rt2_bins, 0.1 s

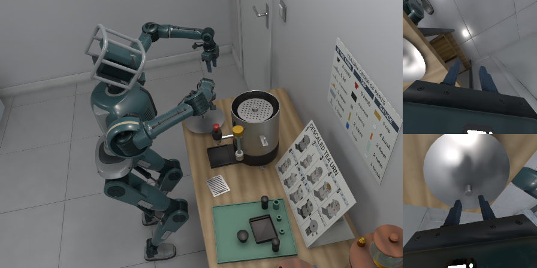R 386 151 76, -15 27 -95, -86 -50 0, 40. L 490 417 132, 1 0 -100, 65 76 1, 44. Base. Camera 287 -1345 1432, 3 70 -71, 98 -16 -11

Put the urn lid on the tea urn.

0 128 128 128 128 128 128 163 128 128 128 128 128 128 152 128 128 128
